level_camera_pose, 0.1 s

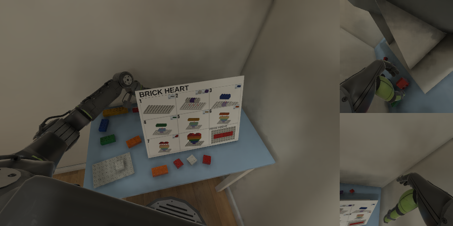R 248 102 441, 0 100 -1, 25 1 97, 96, tips 15 -12 123, 21 106 124, 4 106 125, -13 107 122, -28 104 102. L -82 606 471, 0 100 7, -100 0 -5, 50, tips 15 -14 125, 24 -79 126, 6 -80 126, -10 -40 66, -21 -39 60. Base. Camera 652, 0 80 59, 100 0 0
R562525360500600499525501597096t500500500i500500500m500500500r500500500l500500500 L480652368500600507400500495050t500500500i500500500m500500500r500500500l500500500 B500500500

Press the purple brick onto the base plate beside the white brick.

R562526360 L479653368505600507400505492048t500498500i500501500m500502500
